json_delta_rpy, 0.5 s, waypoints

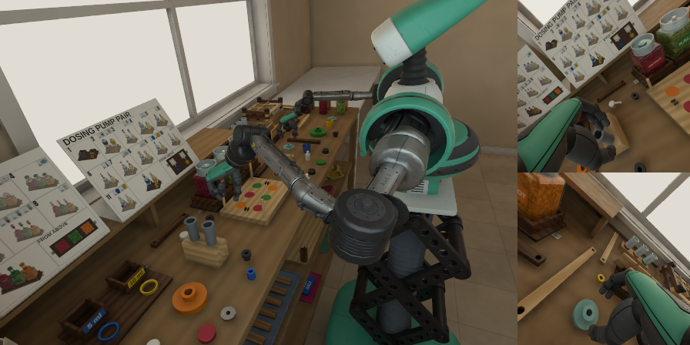R 549 -426 68, -1 -2 -100, 100 0 -1, 52, tips 15 13 125, 23 81 125, 7 80 125, -10 40 66, -21 39 60. L 456 319 207, -1 -1 -100, -100 0 1, 31, tips 15 -24 124, 24 -70 125, 6 -70 125, -10 -40 66, -21 -39 59. Base. Camera 40 919 670, 40 -78 -48, -91 -41 -10

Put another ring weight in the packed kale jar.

{"right": {"position": {"x": 0.2, "y": 1.6, "z": -39.5}, "rotation": {"roll": 0.4, "pitch": -0.3, "yaw": -0.5}, "grip": 0.35, "thumb": {"thumb_x": 0.1, "thumb_y": 10.1, "thumb_z": 0.0}, "index": {"index_x": 0.0, "index_y": -9.7, "index_z": 0.0}, "middle": {"middle_x": 0.0, "middle_y": -9.7, "middle_z": 0.0}, "ring": {"ring_x": 0.0, "ring_y": -0.1, "ring_z": -0.2}, "little": {"little_x": 0.2, "little_y": -0.1, "little_z": 0.1}}, "left": {"position": {"x": -0.1, "y": 0.2, "z": -0.1}, "thumb": {"thumb_x": -0.4, "thumb_y": 0.1, "thumb_z": 0.0}, "index": {"index_x": 0.0, "index_y": 0.7, "index_z": 0.0}, "middle": {"middle_x": 0.0, "middle_y": 0.2, "middle_z": 0.1}, "ring": {"ring_x": -0.1, "ring_y": -0.3, "ring_z": -0.1}, "little": {"little_x": 0.3, "little_y": 0.1, "little_z": -0.3}}, "base": {"forward": 0.0, "left": 0.1, "turn_left": 0.0}}
